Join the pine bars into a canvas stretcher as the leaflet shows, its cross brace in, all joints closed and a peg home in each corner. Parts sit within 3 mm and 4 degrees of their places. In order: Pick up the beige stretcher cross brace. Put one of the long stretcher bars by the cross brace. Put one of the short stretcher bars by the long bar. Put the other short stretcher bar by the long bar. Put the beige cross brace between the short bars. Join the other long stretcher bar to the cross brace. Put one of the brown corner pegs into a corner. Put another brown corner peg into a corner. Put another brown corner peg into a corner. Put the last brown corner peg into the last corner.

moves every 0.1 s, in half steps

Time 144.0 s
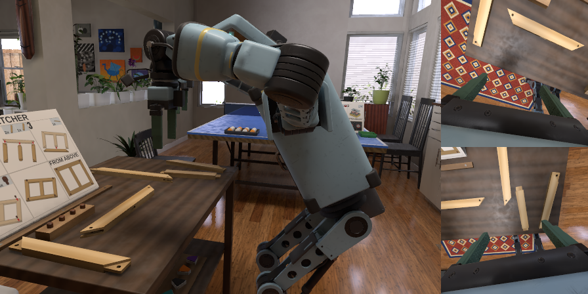C512 R465529540500600500511500599110e493487610 L469537436501600500510500599110e536496399

R500500500500500500496
R506510502
R514524504500500500491
R523544506
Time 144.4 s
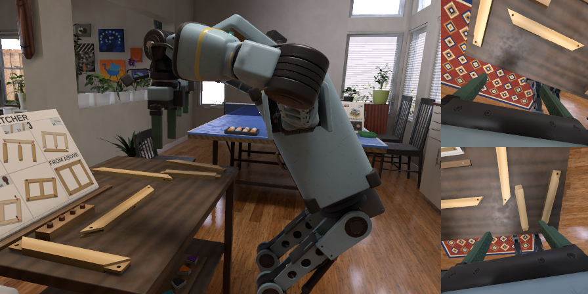C512 R467533540500600500511500599098e493488611 L469537436501600500510500599110e536496399

R535564507500502500490
R543576509
R547580510500502500491
R547580510e494528521
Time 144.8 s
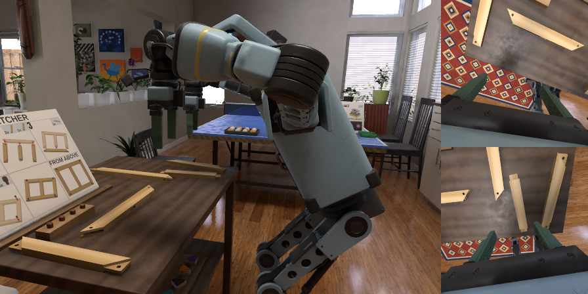C512 R477550542500600500512500599079e491494617 L469537436501600500510500599110e536496399

R547582510500500500490e495526517
R547582510e494530515
R547582510500502500494e493534512
R543580509e492536508
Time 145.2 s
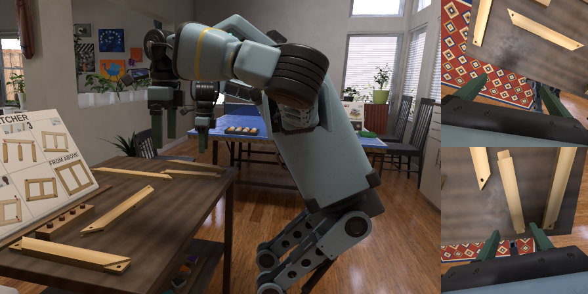C512 R487568544499600500513500599062e490501620 L469537436501600500510500599110e536496399

R535578507e492534500
R524566504
R512548503
R504528501
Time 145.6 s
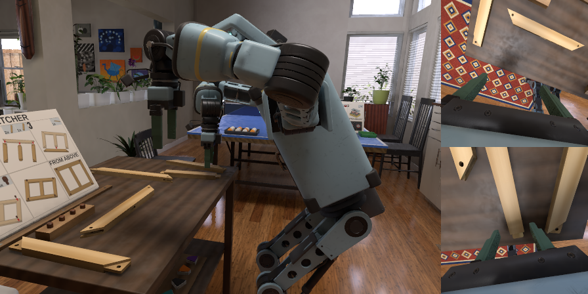C512 R491581545500600500513500599062e488508620 L469537436501600500510500599110e536496399

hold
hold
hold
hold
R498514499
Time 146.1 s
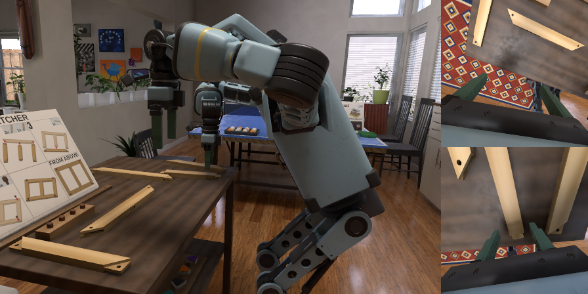C512 R491582545500600500513500599062e488509620 L470537436501600500510500599110e536496399

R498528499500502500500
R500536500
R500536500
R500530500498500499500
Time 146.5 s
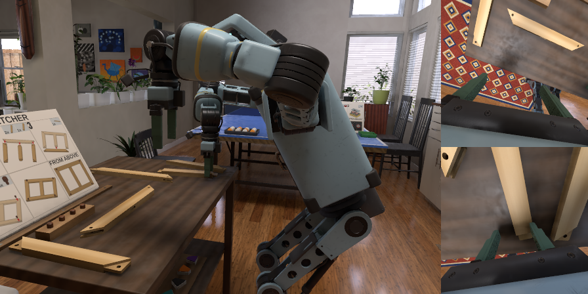C512 R491589545500600500514500599063e487513619 L470537436501600500510500599110e536496399

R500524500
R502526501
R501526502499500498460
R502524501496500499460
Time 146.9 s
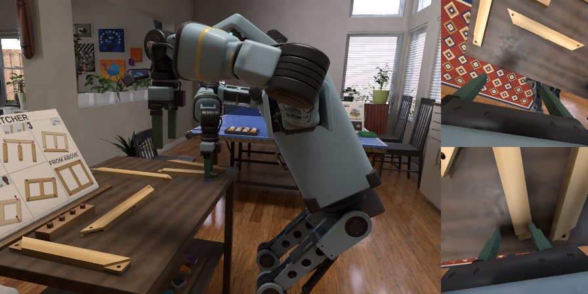C512 R491589546501600503514497599049e487513618 L470537436501600500510500599110e536496399

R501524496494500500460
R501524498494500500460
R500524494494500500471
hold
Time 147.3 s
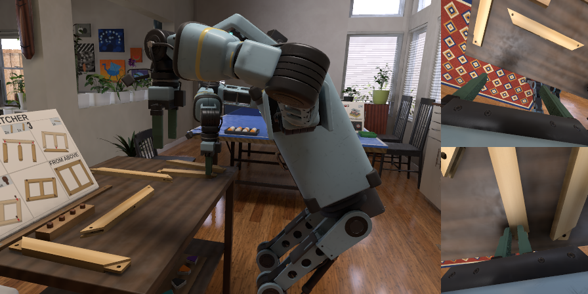C512 R491589545500600501514499599009e487513618 L470537436501600500510500599110e536496399

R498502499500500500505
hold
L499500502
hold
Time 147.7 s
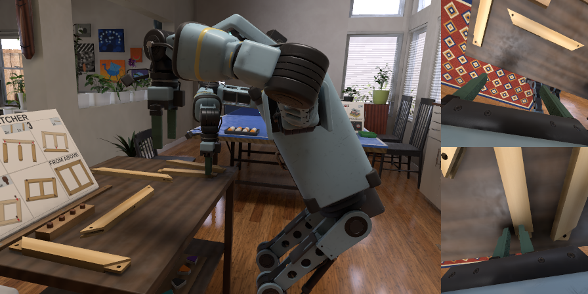C512 R491589545500600502514498599019e487513618 L469537436501600500510500599110e536496399

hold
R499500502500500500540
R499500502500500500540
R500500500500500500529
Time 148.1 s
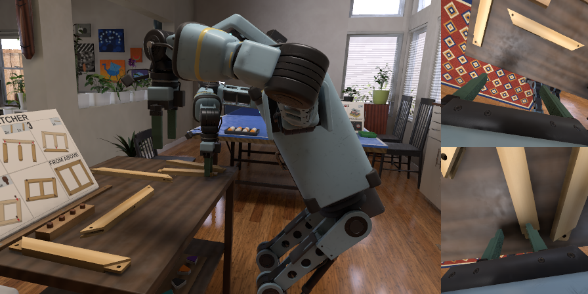C512 R491589545500600502514498599055e487513618 L470537436501600500510500599110e536496399

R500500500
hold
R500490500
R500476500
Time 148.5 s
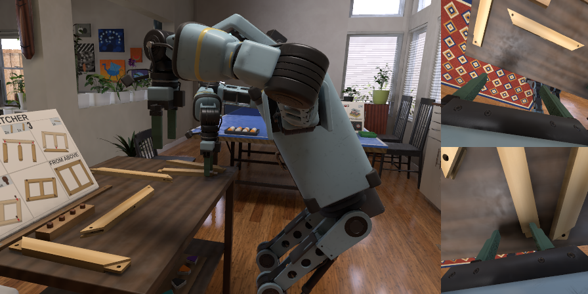C512 R491588545500600502514498599062e487513619 L469537436501600500510500599110e536496399

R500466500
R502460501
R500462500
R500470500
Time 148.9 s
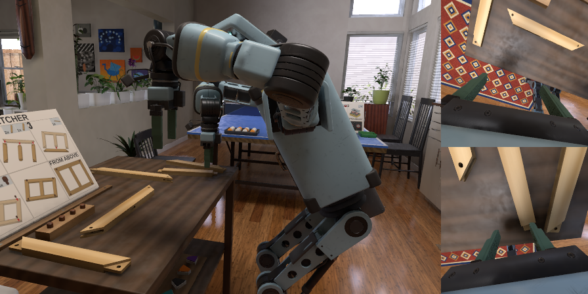C512 R491579545500600502514498599062e488509620 L470537436501600500510500599110e536496399

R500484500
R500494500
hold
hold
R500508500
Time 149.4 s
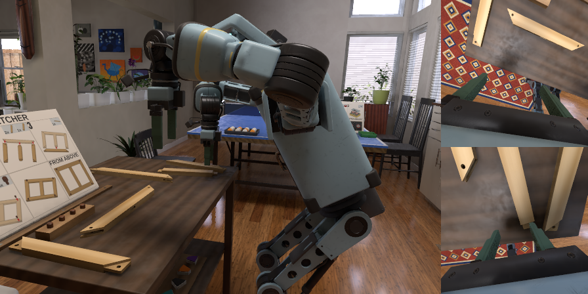C512 R491578545500600502514498599062e488507620 L470537436501600500510500599110e536496399

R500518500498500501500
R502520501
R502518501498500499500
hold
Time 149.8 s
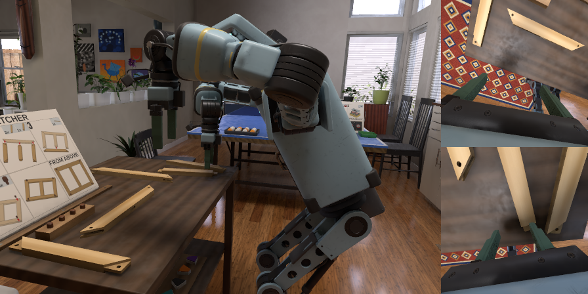C512 R491581546500600501514499599062e488510620 L470537436501600500510500599110e536496399

R500504500
hold
hold
R500480500
R498464506500498500500
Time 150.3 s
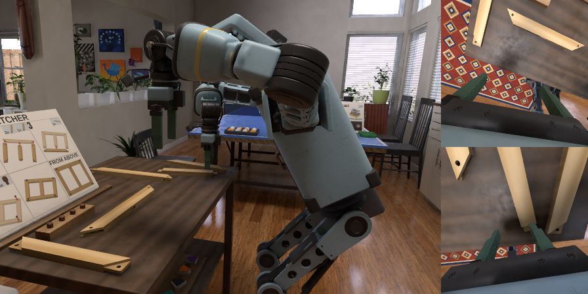C512 R491581546500600500514500599062e488509621 L470537436501600500510500599110e536496399

R487476532500492500500e513482537
R480498553498488499500e518496557
R485520541498490499500
R493532517500496500500
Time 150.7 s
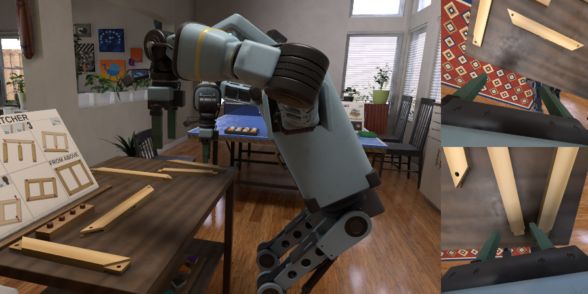C512 R488579554500600499507501600062e491509629 L470537436501600500510500599110e536496399

R499522502
R501508498
hold
hold
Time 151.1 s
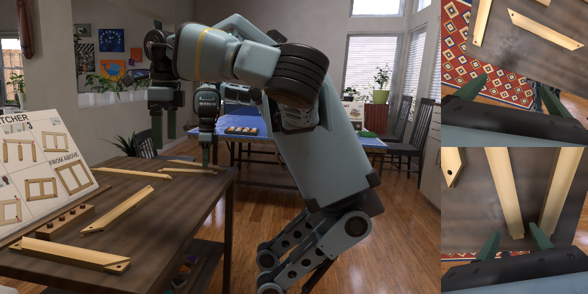C512 R488582554500600500507500600062e491510629 L470537436501600500510500599110e536496399

R499512502
R498526501
R498532501
R500534500
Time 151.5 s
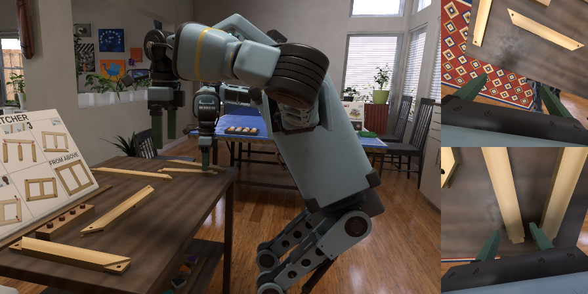C512 R488586554500600500507500600062e490513629 L470537436501600500510500599110e536496399

R500530500
R500522500
R500512500
R500504500
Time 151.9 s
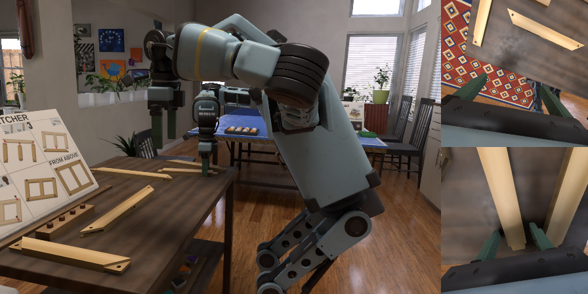C512 R488592554500600500507500600062e490516629 L470537436501600500510500599110e536496399

hold
R500500500500500500460
R500500500500500500460
R500500500500500500460
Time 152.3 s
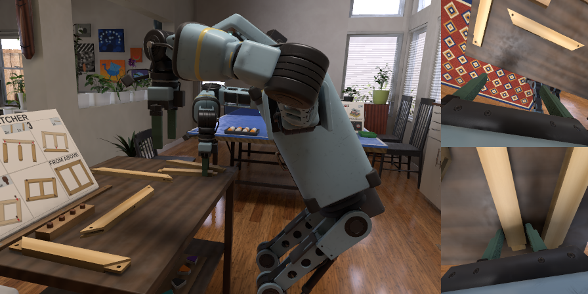C512 R488592554500600500507500600039e490516629 L470537436501600500510500599110e536496399

R500500500500500500461
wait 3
L501500498
L501502496500498500500
L502504494502494501500
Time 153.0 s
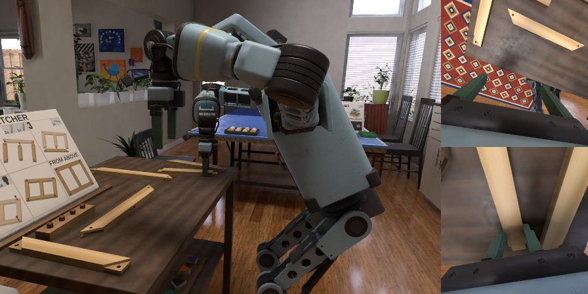C512 R488592554500600500507500600037e490516629 L470537435501600500510500600110e536496398

L502506492502492501500e507504498
L503506490502492501500e509500498
L503506490502490501500e509504496
L505510489504488499500e510510494
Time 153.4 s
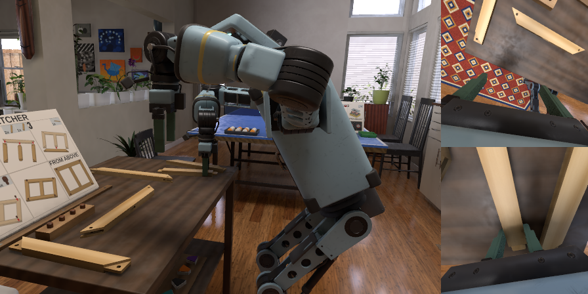C512 R488592554500600500507500600037e490516629 L470539433500600502503498600110e538497398

L505512489504486499500e512514493
L505514489504486501500e512516493
L505516489504486499500e512516493
L503518488506484500500e512518493
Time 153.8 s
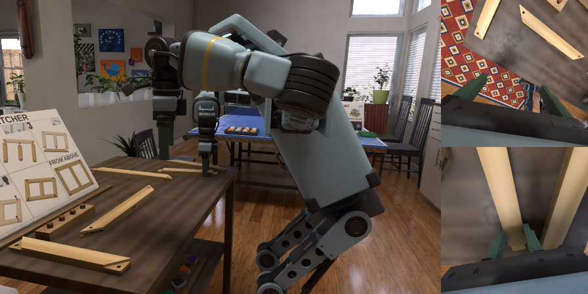C512 R488592554500600500507500600037e490516629 L471542431500600506492495600110e540501396

L503520488506482500500e512520493
L505522491506480500500e510524492
L503526495509480498500e510524492
L501528498509482498500e508524494
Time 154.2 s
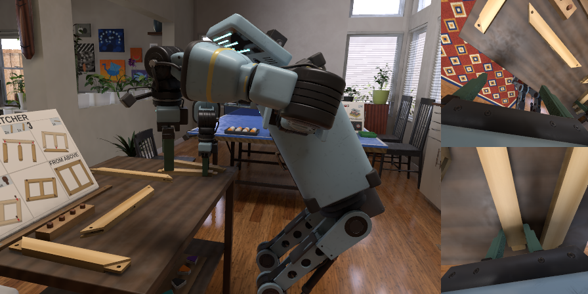C512 R488592554500600500507500600037e490516629 L472547429500599511477489597110e543506394

L500528500509482498500
L499528504509482496500e502534494
L497530510509482496500e499532496
L496532514509484496500e497530497
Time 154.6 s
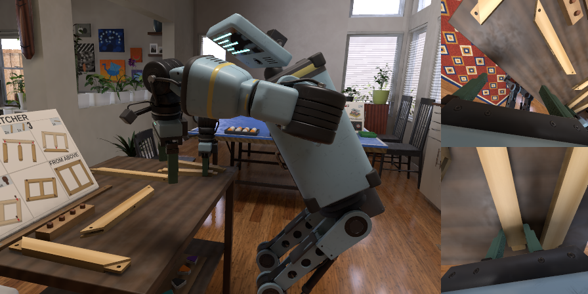C512 R488592554500600500507500600037e490516629 L472553430500598518464483592110e543513393

L493532517509484496500e492530498
L492530523509484496500e488528497
L491530527510486494500
L488528530508488494500
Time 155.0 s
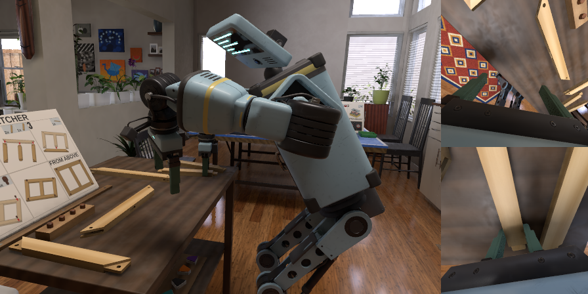C512 R488592554500600500507500600037e490516629 L470560435501597525452478585110e541519393

L487528534506488493500
Re498500499 L486524536505488495500e476518504
L486522538505490495500e474508503
L485520541503490495500e469508506
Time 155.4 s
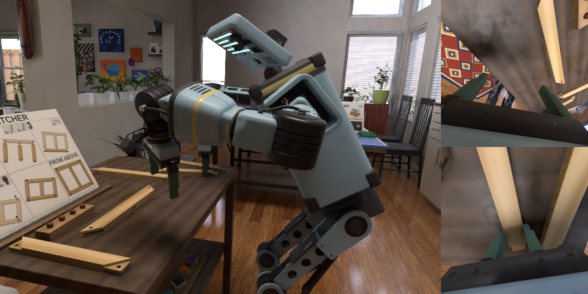C512 R488592554500600500507500600037e490516629 L467565442502595530444477580110e535524394

L485520541502490494500e469510508
L485514540499492496500e469502508
L488512538499492496500e468500510
L488510538497492495500e466496512
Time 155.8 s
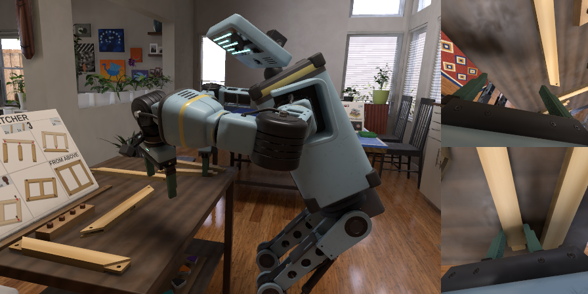C512 R488592554500600500507500600037e490517629 L464569451504595530438479576110e528525397

L487508534495494497500e468494512
L488504530494494498500e470490513
L488506528492494498500e470484513
L489504524492492498500e472478511
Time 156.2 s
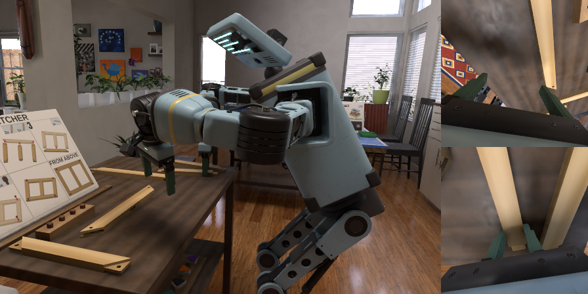C512 R488592554500600500507500600037e490516629 L461571458506597525434484573110e521523399

L491500518492492498500e477476510
Re499492498 L490498514490492499500e479478515
L491498512489492501500e481476509
Re500496500 L492500508489492501500e482476512
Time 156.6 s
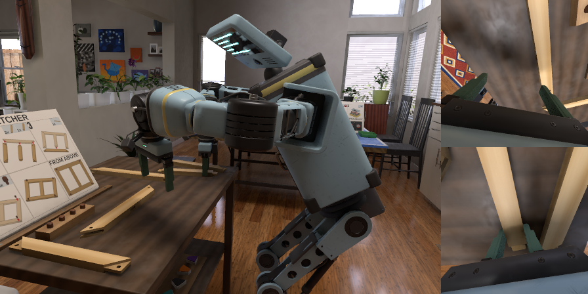C512 R488592554500600500507500600037e490515628 L459571462505598519429490570110e516518402

L493498504490492499500e484476512
L491496502489492501500e489472510
L492496498489492501500e492472508
L495496497491492502500e491474510
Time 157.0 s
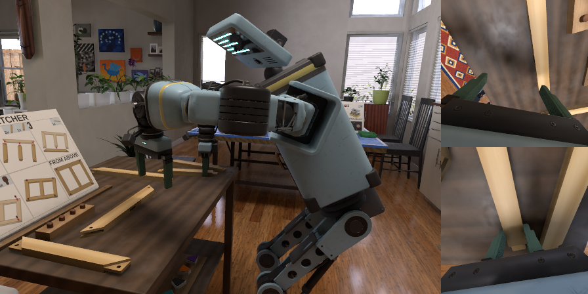C512 R488592554500600500507500600037e490515628 L458570462503599511425495566110e513512404

L495494495491492502500
L495494495491494502500e494478509
L496496493491494502500
L496494493493494502500e499484504
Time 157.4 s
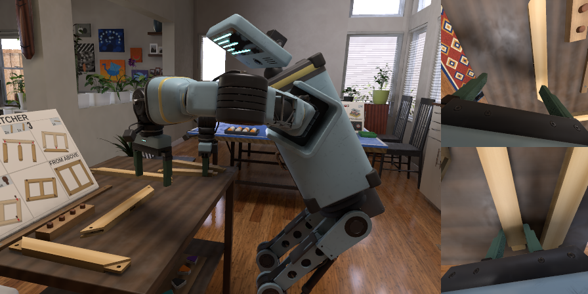C512 R488592554500600500507500600037e490515628 L456569461501600504421499562110e512507406

L496496493495494503500e498482506
L497496495496496501500
L499498496496498501500
L497498495498498501500e499490504
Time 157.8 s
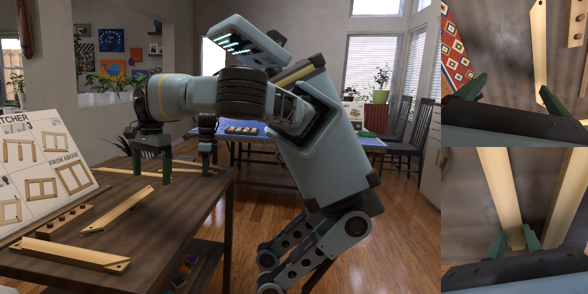C512 R488592554500600500507500600037e490515628 L456568459500600500420500559110e512505407

hold
hold
hold
R500478500 L491504504500494500494
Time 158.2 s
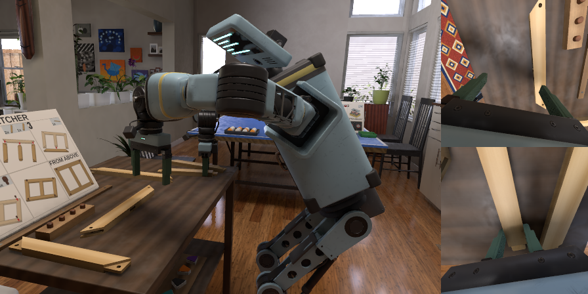C512 R488592554500600500507500600037e490515628 L456568459500600500419500559110e512504407

R499456502 L480508507500486500480e483504510
R499436512 L466512512500480500500e471512517
R500428529502502501500 L455518513500474500484e463516523
R501446558502506501500 L448520515500470500500e459508530
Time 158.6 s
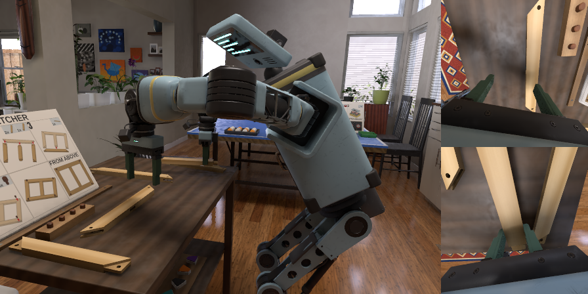C512 R488579557500600500508500600037e493508632 L448571461500600500411500546076e506506411

R500472587500508500500 L446522517499470502487
R500490601500508500500 L450528518499472502500
R499498605500508500500 L457532515500476500500
R499500605502508501500 L473534507500486500500
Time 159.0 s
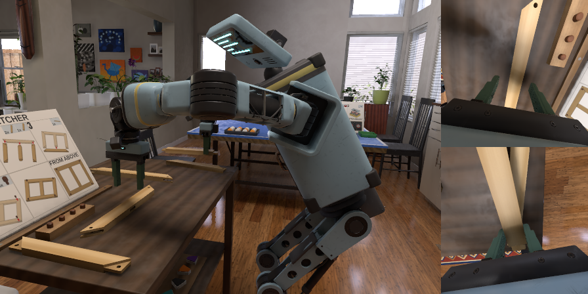C512 R488575578500600499514501599037e505508653 L438577465501600500403501526063e497507418

R499500603502508501500e577506583 L491532502501494502500
R499498603502508501500e580508573 L500520500
R499498603502508501500e584510566
R498500601500508500500e583512555 L500500500
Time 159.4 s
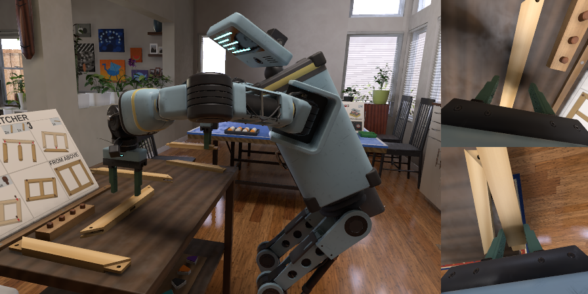C512 R488575599500600500519500598037e523510670 L436581465500600500403500524063e496508419

R499500595500508500500
R499498574502506501500
R502502548
R500500525502502501500
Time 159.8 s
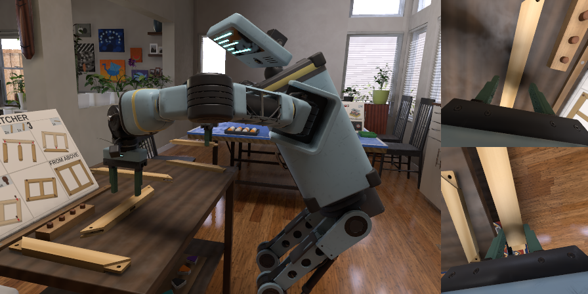C512 R488575618500600500524500597037e536513677 L436581465500600500403500524063e496508419

hold
hold
hold
L500514500
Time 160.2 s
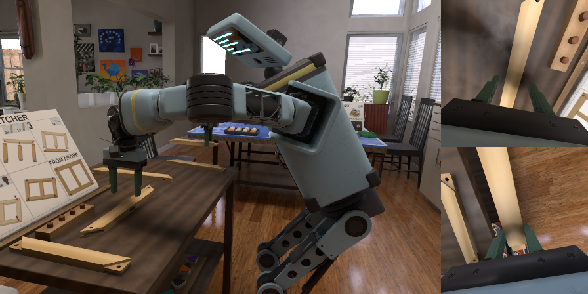C512 R488575619500600501525499597037e537513678 L436582465500600500403499524063e496508419

L499528502
L499536502498500499500
L500538500
L500534500
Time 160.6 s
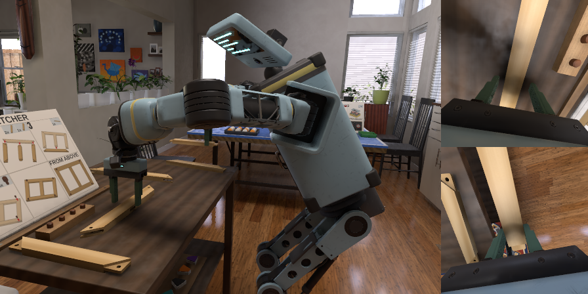C512 R488575619500600501525500597037e537513678 L436590465500600499403500524063e494511419

L500524500
L500512500
hold
hold
L500500500500500500460
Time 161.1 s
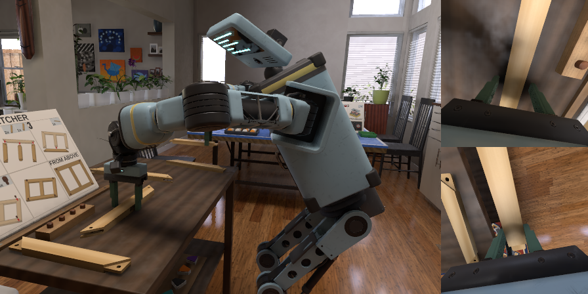C512 R488575619500600501525500597037e537513678 L436592465500600499403500524063e494513420

L500500500500500500460
L500500500500500500460
L500500500500500500460
L500500500500500500490
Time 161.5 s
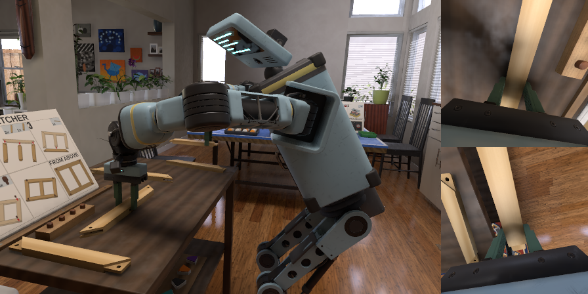C512 R488575619500600501525500597037e537513678 L436592465500600499403500524037e494513420

L500500500500500500490
L500500500500500500490
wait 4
L500480500
L502456501500502500500e507478498
L507432506500510500500e509468496
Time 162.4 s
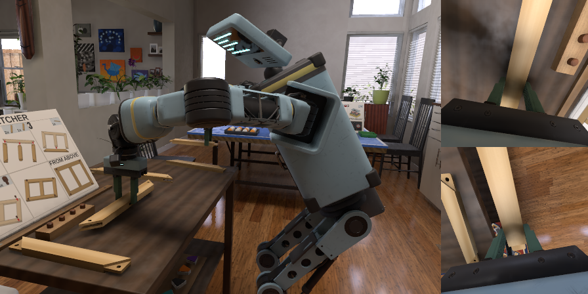C512 R488575619500600501525499597037e537513678 L437586465500600499403500525037e495511419

L517422515501522498500e512470495
L528444526501544498500e512478493
L542476536500562500500e507488496
L545490539500568500500e505492497
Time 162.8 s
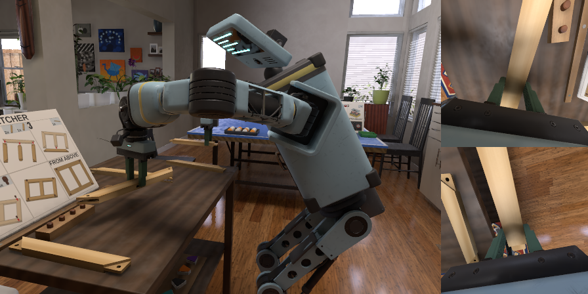C512 R488575619500600501525500597037e537513678 L442576471500600500415500553037e497506418

L545498541498568499500
L547500542498570499500
L547502542501570498500
L545500541501570498500e494496509
